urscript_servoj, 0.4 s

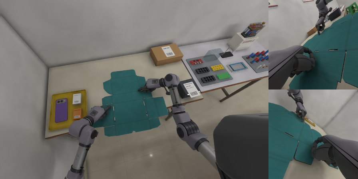R joints 46 -12 59 42 -86 -68, 639 4 813, 6 28 -96, 17 94 29, 0, tips 33 78 95, 26 108 122, 5 40 64, -11 37 59, -27 36 54. L joints -6 41 120 57 -55 -17, 482 318 811, 24 -16 -96, -79 55 -28, 0, tips 32 -78 95, 27 -111 121, 5 -40 64, -11 -38 59, -27 -36 54. Torso joints 355. Base. Camera 213 181 1634, 47 -9 -88, -10 -99 5
servoj([0.7947, -0.2093, 1.0313, 0.7320, -1.5001, -1.1894]) # right
rq_move(255) # right
set_thumb([0.033, 0.078, 0.095]) # right
set_index([0.026, 0.108, 0.122]) # right
set_middle([0.005, 0.040, 0.064]) # right
set_ring([-0.011, 0.037, 0.059]) # right
set_little([-0.027, 0.036, 0.054]) # right
servoj([-0.1043, 0.7095, 2.0961, 0.9930, -0.9614, -0.3033]) # left
rq_move(255) # left
set_thumb([0.032, -0.078, 0.095]) # left
set_index([0.027, -0.111, 0.121]) # left
set_middle([0.005, -0.040, 0.064]) # left
set_ring([-0.011, -0.038, 0.059]) # left
set_little([-0.027, -0.036, 0.054]) # left
set_torso([0.355])
set_base([0.000, 0.000, 0.0000])

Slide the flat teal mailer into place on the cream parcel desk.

servoj([0.7810, -0.2304, 1.0368, 0.6902, -1.5057, -1.1871]) # right
set_index([0.026, 0.104, 0.124]) # right
servoj([-0.1535, 0.7433, 2.1260, 0.9834, -0.9487, -0.2770]) # left
set_index([0.025, -0.094, 0.126]) # left
set_base([0.000, 0.000, 0.0002])
